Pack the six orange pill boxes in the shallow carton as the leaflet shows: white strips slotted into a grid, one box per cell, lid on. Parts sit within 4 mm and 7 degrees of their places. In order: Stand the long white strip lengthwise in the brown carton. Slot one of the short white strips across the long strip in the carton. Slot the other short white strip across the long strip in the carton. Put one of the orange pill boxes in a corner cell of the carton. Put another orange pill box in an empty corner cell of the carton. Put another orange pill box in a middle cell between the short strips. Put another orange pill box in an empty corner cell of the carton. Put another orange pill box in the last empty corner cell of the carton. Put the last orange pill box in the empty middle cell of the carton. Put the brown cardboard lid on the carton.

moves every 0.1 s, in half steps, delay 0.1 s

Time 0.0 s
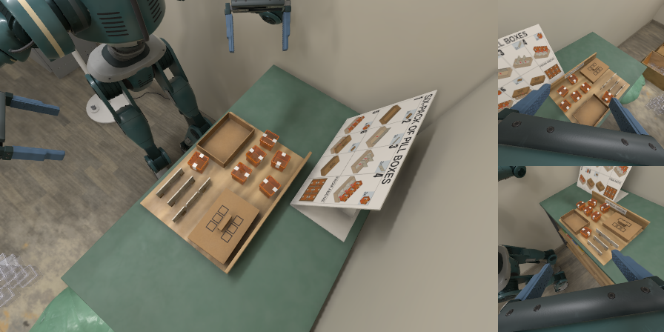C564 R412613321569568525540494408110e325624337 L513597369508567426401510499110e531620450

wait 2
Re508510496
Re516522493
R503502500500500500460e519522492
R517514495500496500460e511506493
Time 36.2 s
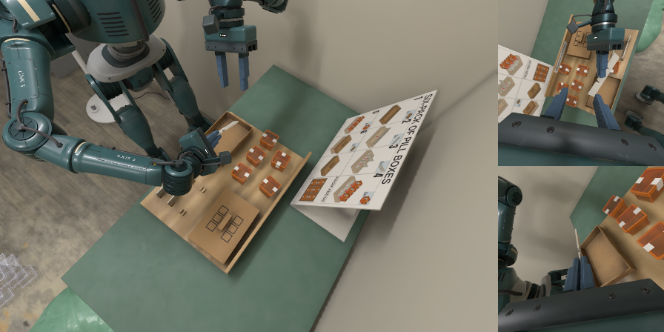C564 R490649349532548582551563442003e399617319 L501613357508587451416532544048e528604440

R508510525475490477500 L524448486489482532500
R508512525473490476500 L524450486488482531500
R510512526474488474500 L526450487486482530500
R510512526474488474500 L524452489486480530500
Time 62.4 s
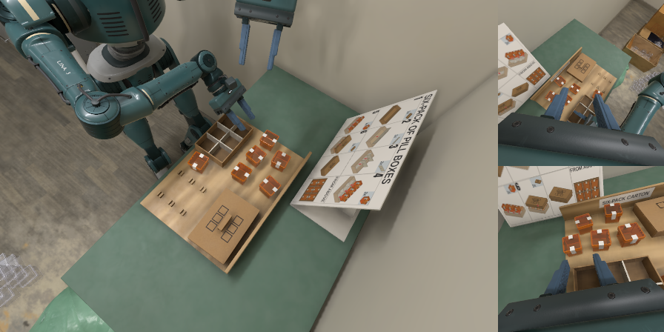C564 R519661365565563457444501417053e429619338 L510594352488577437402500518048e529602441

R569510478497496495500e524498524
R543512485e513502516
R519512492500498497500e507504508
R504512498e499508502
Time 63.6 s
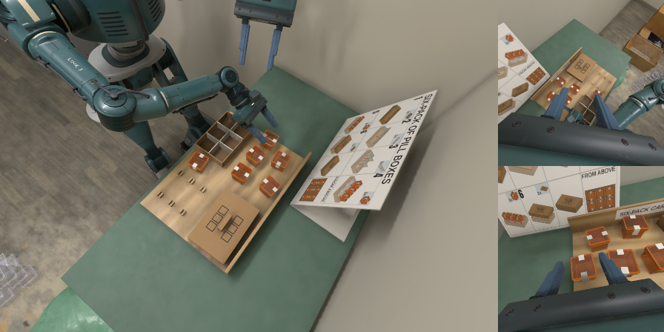C564 R532667360568559457446501416065e433621343 L510594352488577437402500518048e529602441

R505518497500500500460
R503508500500500500460
R502502501500500500460
R500502500500498500490
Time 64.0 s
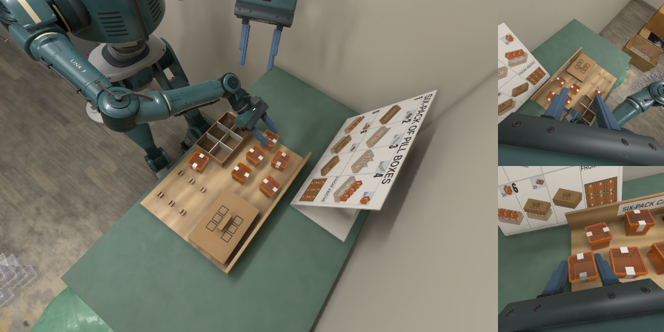C564 R533671359568559457445501416049e434623344 L510594352488577437402500518048e529602441

R500502500500500500490
R500502500500500500490
hold
hold
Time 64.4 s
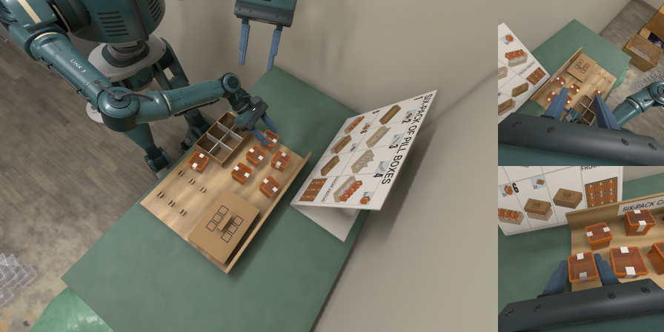C564 R534671360568559457446501416049e434623344 L510594352488577437402500519048e529602441

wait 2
R500476500
R496448502
R479426506500502500500
R459426513500504500500e489456476
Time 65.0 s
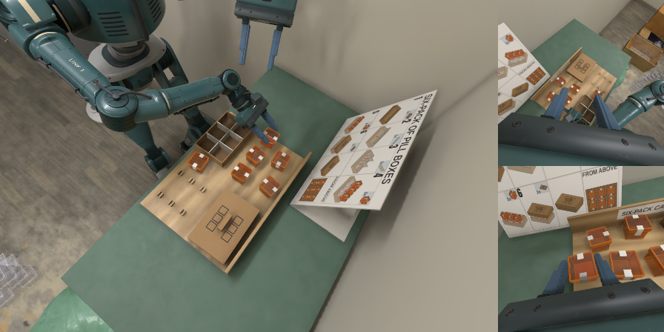C564 R533663360568559457446501416049e433619342 L510594352488577437402500518048e529602441

R433448523500508500500
R414474531500508500500
R416496530500508500500
R432508524499508502500
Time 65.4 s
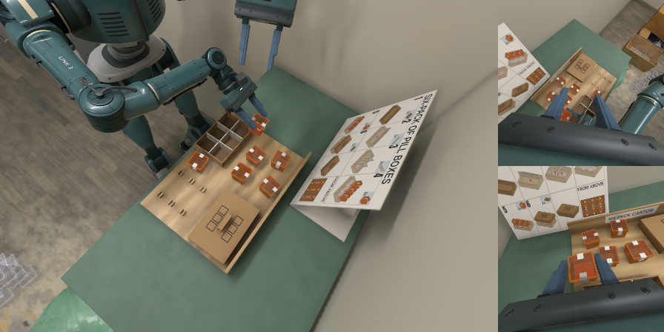C564 R520654365567559454443501418049e429615337 L510594352488577437402500519048e529602441

R459516513
R483516505
hold
R499504502
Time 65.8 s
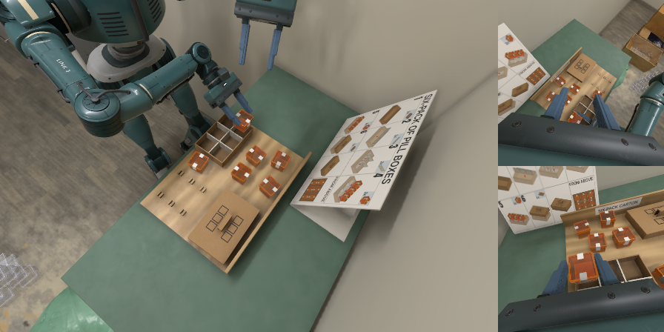C564 R510656368565559452440501420049e428617336 L510594352488577437402500519048e529602441

hold
hold
hold
R499512502
R499528504502500501500
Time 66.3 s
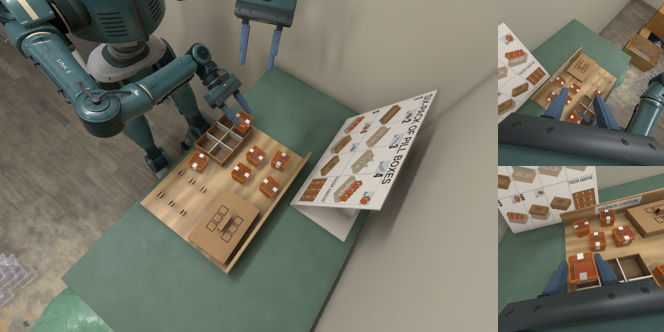C564 R510658368565559452440501420049e428618336 L510594352488577437402500518048e529602441

R500542503
R499548502e503508505
R498544499e506494505
R498536499e505496504
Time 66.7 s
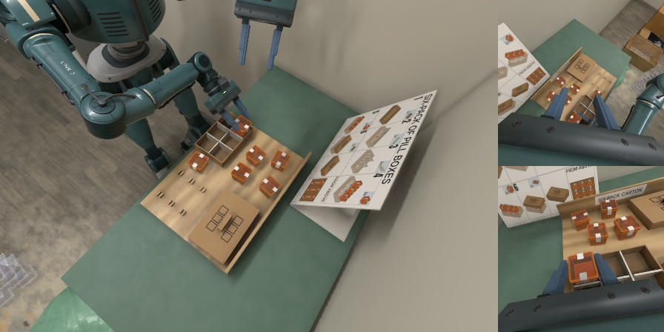C564 R510667368564559452440501420049e428619337 L510594352488577437402500519048e529602441

R500522500e502502501
hold
hold
hold
hold
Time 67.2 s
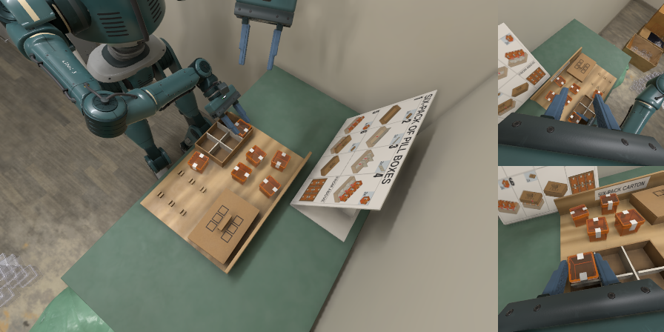C564 R510670368565559452440501420049e429620337 L510594352488577437402500518048e529602441

R500502500500500500511
hold
R500500500
hold
hold
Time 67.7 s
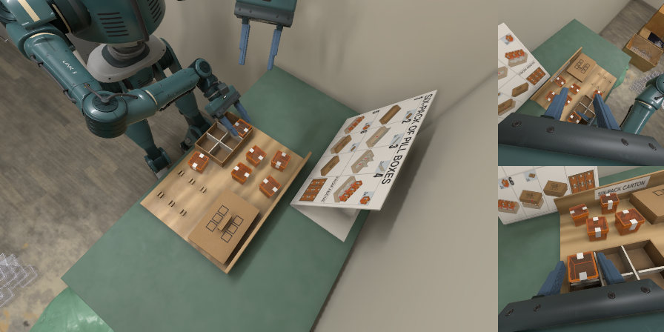C564 R510670368565559452440501420060e429620337 L510594352488577437402500518048e529602441

hold
R496480502
R493460499
R503456471502502501500
R519466438505506504505
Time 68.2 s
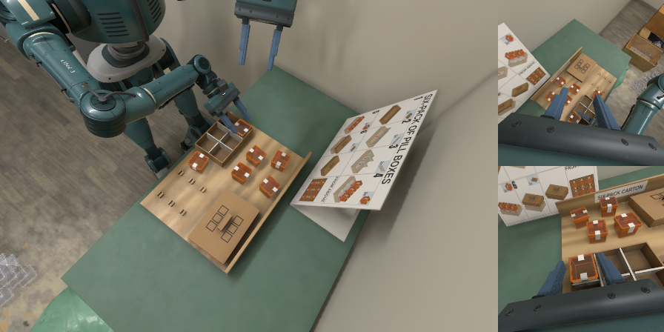C564 R509664368565559452440501420060e427616335 L510594352488577437402500519048e529602441

R531482420503508505500
R538492415503506505500e486484486
R540498409505506504500e490484490
R538498408505508504500e491494492
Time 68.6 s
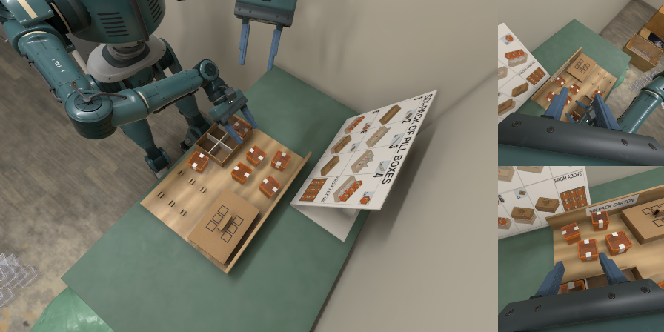C564 R516661351560563451436501423065e424613332 L510594352488577437402500519048e529602441

R539502410505508504500e498498499
R539502413505506504500
R537502416503506503500
R533502424503506503500
